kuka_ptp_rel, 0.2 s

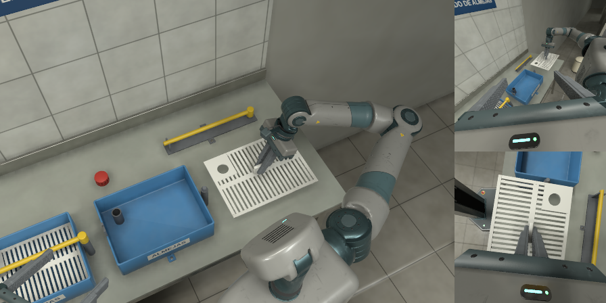R joints 72 70 -59 134 -79 84 -17, 438 -266 165, 6 35 -93, 99 -17 0, 9. L joints 25 80 44 123 -39 86 -1, 318 345 508, 40 -80 -44, -89 -46 4, 128. Torso joints 695. Base. Camera -115 301 1454, 43 -34 -84, -59 -81 2

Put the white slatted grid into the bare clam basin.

R: PTP_REL {A1 3.25, A2 -7.49, A3 -1.45, A4 -0.96, A5 -1.24, A6 1.45, A7 6.70}
R: GRIP(0.3)
L: PTP_REL {A1 0.05, A2 0.04, A3 0.02, A4 -0.01, A5 0.05, A6 0.00, A7 0.04}
